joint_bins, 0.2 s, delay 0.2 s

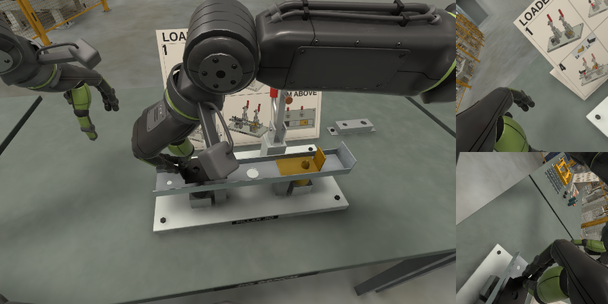R joints 110 6 -85 105 100 -61 -10, 317 149 159, 30 -4 -95, -29 95 -14, 0, tips 15 38 124, 23 51 126, 5 51 125, -10 43 56, -22 42 51. L joints 143 81 -120 128 80 -83 55, 401 341 162, -1 0 -100, -99 -17 1, 77, tips 15 -1 124, 24 -93 125, 6 -93 126, -10 -40 66, -21 -39 60. Torso joints 329. Base. Head 11 47. Camera 99 18 447, 67 13 -73, 19 -98 0

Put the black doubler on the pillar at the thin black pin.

126 128 127 129 127 129 129 0 128 128 128 128 128 128 128 128 128 128 128 128 128 128 128 128 128 128 128 128 128 128 205 128 128 128 128 128 128 128 128 128 128 128 128 128 128 128 128 128 128 128 128 128
